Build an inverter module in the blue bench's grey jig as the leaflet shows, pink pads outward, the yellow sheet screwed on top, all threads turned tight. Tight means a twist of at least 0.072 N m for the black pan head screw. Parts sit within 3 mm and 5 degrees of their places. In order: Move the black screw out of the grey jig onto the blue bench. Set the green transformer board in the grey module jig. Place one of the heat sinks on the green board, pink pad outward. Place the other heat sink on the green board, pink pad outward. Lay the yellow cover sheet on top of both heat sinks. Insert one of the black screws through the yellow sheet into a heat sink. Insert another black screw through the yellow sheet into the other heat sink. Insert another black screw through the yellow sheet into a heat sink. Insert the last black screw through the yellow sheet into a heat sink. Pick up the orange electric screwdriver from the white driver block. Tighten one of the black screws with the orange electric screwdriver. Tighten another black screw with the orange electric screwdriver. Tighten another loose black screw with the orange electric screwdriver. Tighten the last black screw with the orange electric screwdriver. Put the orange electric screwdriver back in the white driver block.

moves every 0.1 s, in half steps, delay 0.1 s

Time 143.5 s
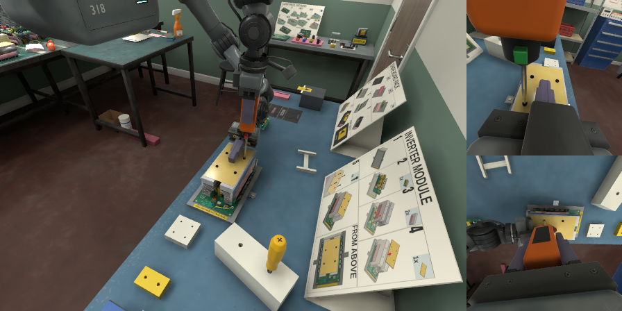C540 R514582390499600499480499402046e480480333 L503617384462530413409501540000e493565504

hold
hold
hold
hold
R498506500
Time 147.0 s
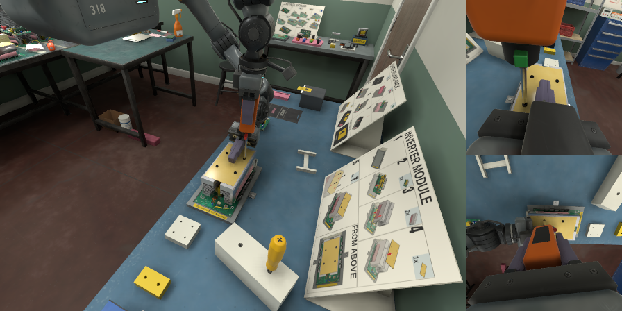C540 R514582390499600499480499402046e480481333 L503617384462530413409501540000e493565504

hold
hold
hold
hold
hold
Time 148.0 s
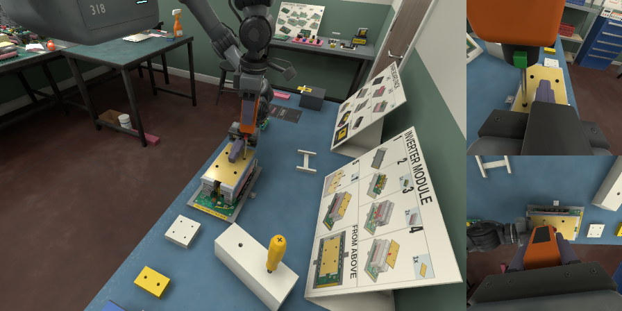C540 R514582390499600499480499402046e480481333 L503617384462530413409501540000e493565504

R498506502
hold
hold
hold
hold
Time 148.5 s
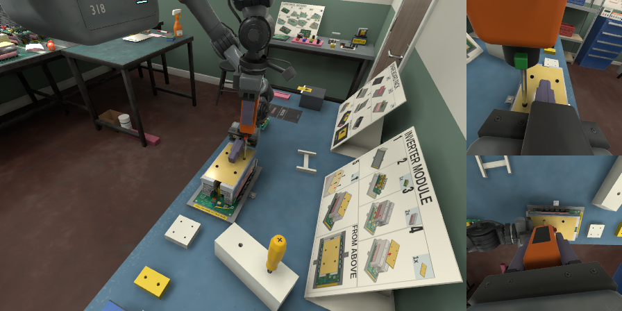C540 R514583390500600499480499402046e480481333 L503617384462530413409501540000e493565504

hold
hold
hold
R500506500
hold
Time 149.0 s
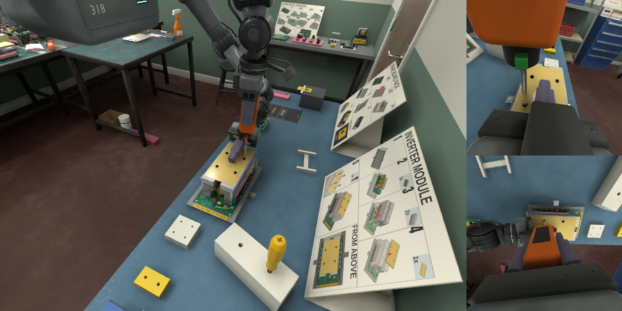C540 R514583390499600499481499402046e480481333 L503617384462530413409501540000e493565504

R498508502
hold
R498506502
hold
hold
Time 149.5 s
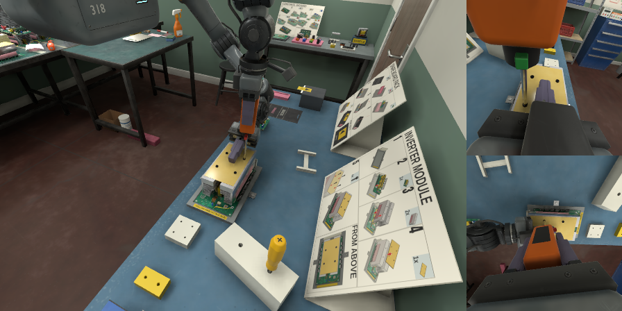C540 R514583390499600499481499402046e480481333 L503617384462530413409501540000e493565504

hold
hold
hold
hold
hold
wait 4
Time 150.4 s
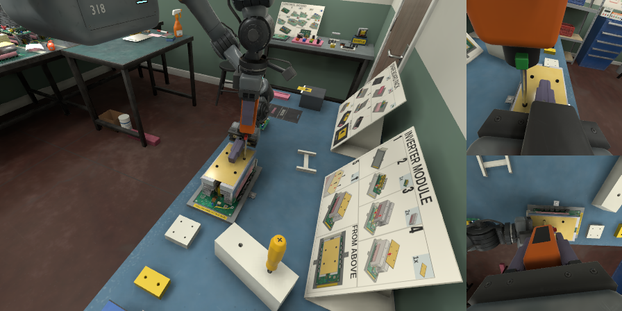C540 R514583390500600499482499402046e480481333 L503617384462530413409501540000e493565504

hold
hold
hold
hold
hold
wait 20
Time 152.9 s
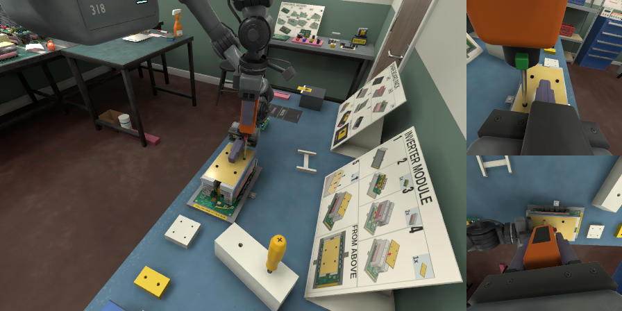C540 R514583390500600499482499402046e480481333 L503617384462530413409501540000e493565504

hold
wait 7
R500502500500500500500
R500500500500496500500
R500498500500492498500
R500498500500490498500
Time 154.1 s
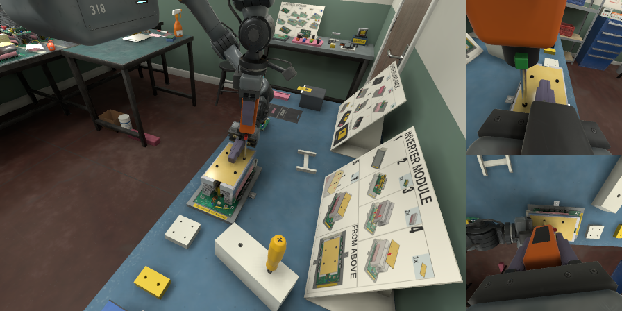C540 R514583390499600499484499401046e480481334 L503617384462530413409501540000e493565504

R500496500500488500500
R500494500500488500500
R500488500
R500480498500500500500 L499502504
R499468480500506500500 L504492515
